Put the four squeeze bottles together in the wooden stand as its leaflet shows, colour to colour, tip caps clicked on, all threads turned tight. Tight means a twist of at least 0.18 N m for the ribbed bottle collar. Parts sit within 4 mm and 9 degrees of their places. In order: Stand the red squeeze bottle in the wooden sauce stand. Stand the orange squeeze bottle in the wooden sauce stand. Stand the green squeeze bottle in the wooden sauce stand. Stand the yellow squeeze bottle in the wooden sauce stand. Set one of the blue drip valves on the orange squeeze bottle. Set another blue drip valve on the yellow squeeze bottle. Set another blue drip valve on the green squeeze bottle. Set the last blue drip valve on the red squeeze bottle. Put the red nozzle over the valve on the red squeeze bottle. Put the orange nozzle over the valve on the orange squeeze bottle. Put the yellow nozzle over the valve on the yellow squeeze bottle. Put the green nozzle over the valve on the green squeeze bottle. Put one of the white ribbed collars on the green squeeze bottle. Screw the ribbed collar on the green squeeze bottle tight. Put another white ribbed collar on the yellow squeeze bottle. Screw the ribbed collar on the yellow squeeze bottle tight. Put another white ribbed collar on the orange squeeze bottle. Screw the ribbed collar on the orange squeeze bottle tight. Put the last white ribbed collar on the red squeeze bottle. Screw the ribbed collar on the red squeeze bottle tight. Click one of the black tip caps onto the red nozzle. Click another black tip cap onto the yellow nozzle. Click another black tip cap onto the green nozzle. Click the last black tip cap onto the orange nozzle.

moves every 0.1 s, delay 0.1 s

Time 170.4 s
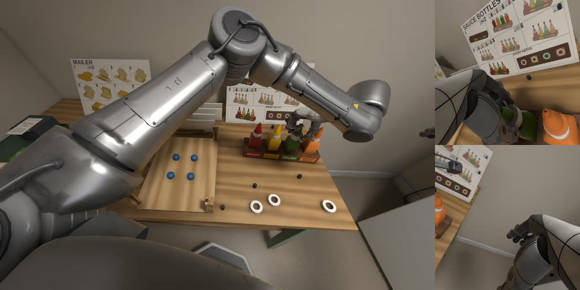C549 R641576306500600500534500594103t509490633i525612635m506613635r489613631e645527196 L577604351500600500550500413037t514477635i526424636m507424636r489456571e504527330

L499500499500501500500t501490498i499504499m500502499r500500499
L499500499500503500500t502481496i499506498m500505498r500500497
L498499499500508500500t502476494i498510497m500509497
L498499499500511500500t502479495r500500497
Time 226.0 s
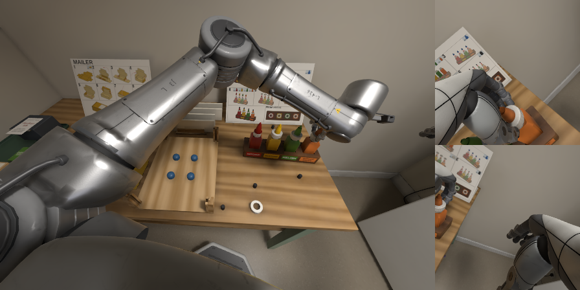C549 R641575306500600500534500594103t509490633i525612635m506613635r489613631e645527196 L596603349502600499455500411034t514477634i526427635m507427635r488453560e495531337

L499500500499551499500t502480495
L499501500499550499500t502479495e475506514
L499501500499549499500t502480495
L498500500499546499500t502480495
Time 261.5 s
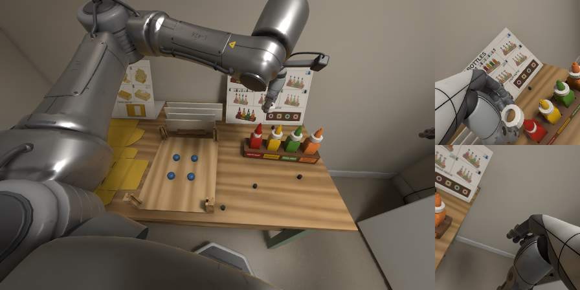C549 R641576306500600500534500594103t509490633i525612635m506613635r489613631e645527196 L540568351500600500466500406034t514476634i526425635m507426635r489453560e443522348

L500504512500487500500t501482496
L499515507500486500500t501482496
L499525503501484500500t501482496
L499530500501483500500t501482496
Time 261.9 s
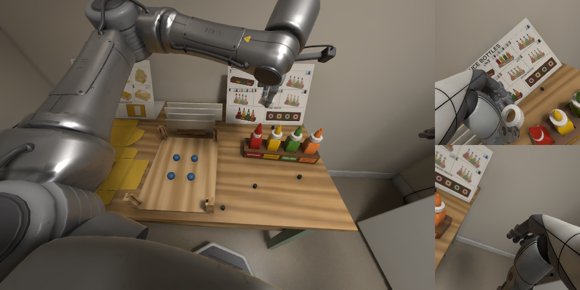C549 R641576306500600500534500594103t509490633i525612635m506613635r489613631e645527196 L540572356500600499486499401034t514476634i526425635m507426635r489453560e448524349

L499533499500483501500t502482496e520512502
L499531499500486501500t502482496e518502499
L499527499501491500500t502482496e512499499
L498522499501495500500t502482496
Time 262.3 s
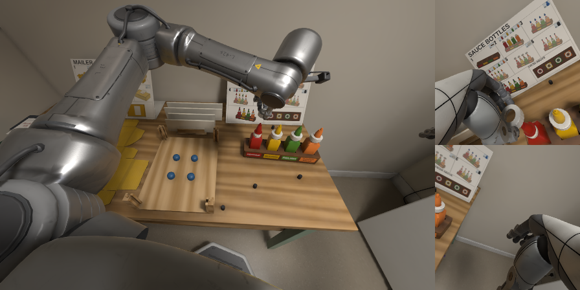C549 R641576305500600500534500594103t509490633i525612635m506613635r489613631e645527195 L540585356500600500508500400034t514476634i526425635m507426635r489453560e455526349

L498519499500498500500t502482496
L498517499t502482496
L499517499t502482496
L499516499t502482496
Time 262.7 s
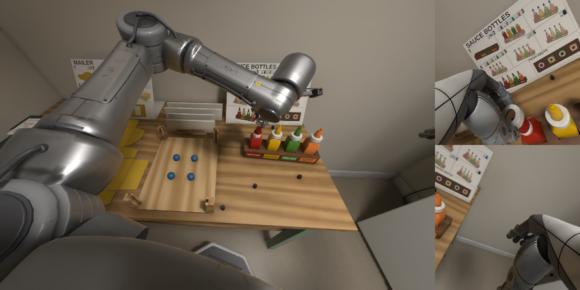C549 R641576306500600500534500594103t509490633i525612635m506613635r489613631e645527196 L540594356500600500511500401034t514476634i526425635m507426635r489453560e456531350

L499514499t502482496
L498510499t502482496
Lt502482496
Lt502482496
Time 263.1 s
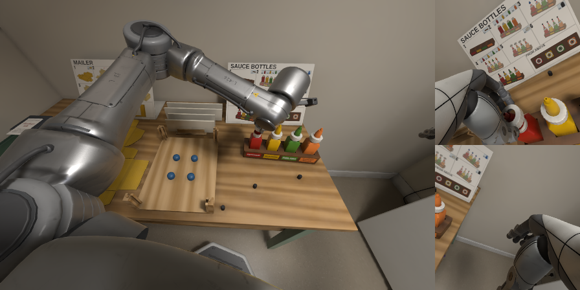C549 R641576305500600500534500594103t509490633i525612635m506613635r489613631e645527196 L540599356500600500511500401034t514476634i526425635m507426635r489453560e457534351

Lt502482496
Lt502482496
L498500500t502482496
L497502500t502482496
L497504499t502482496
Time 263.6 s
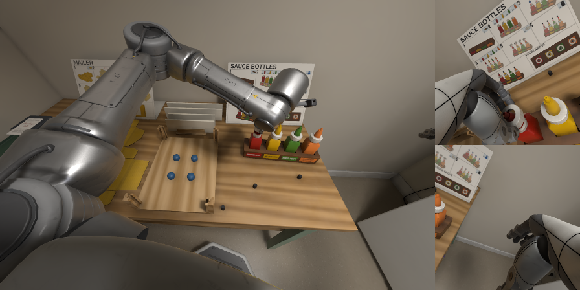C549 R641576306500600500534500594103t509490633i525612635m506613635r489613631e645527196 L540600356500600500511500401034t514476634i526425635m507426635r489453560e456534351

L497505499t502482496
L497505499t502482496
L498505499t502482496
L499505499
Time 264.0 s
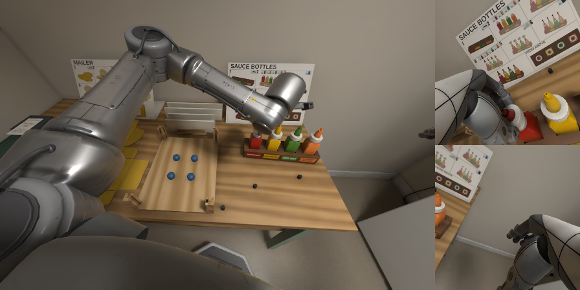C549 R641576306500600500534500594103t509490633i525612635m506613635r489613631e645527196 L539602356500600500511500401034t514476634i526425635m507426635r489453560e456536351

L499505499
L499505499
L498503499
hold
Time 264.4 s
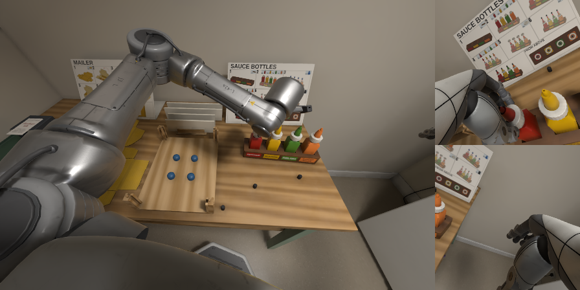C549 R641576306500600500534500594103t509490633i525612635m506613635r489613631e645527196 L539604356500600500511500401034t514476634i526425635m507426635r489453560e456537351

hold
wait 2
L499500500500515500500t502481496i498510497e487498501
L499500500500531500500
L498501500500544499500t502480496m499509497e460501501
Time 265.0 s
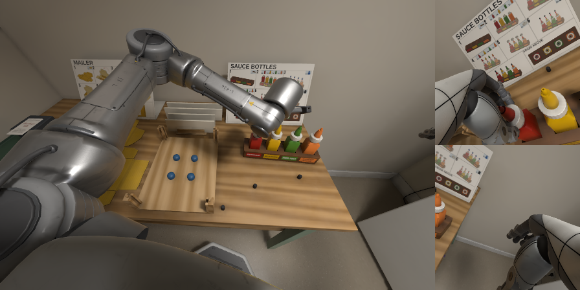C549 R641576306500600500534500594103t509490633i525612635m506613635r489613631e645527196 L539604356499600500497500400034t514476634i526426635m507426635r489453560e451536352

L499501500499552499500
L499500500499556499500
L499501500499556499500e458500496
L499501500500556499500t502480495
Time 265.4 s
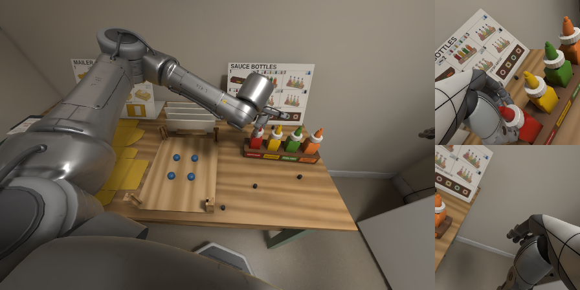C549 R641576306500600500534500594103t509490633i525612635m506613635r489613631e646527196 L540604356499600500431499428034t514476634i525425635m506427635r489453560e433536351

L499501499499555499500t502480495e487475493
L499501500499548499500t502480495
L499500502499540498500t502481496i499511498
L499500501499536499500t502480496e514495501
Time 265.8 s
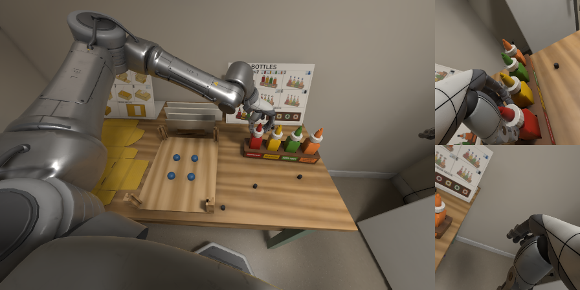C549 R642576306500600500534500594103t509490633i525612635m506613635r489613631e645527196 L540604356499600500400499492034t514476634i525425635m506427635r489453560e431527349

L499501501500539500500t502480496
L499501500500542500500t502481495
L499501499499547500500t502480495e527538510
L499501499499552500500t502481495
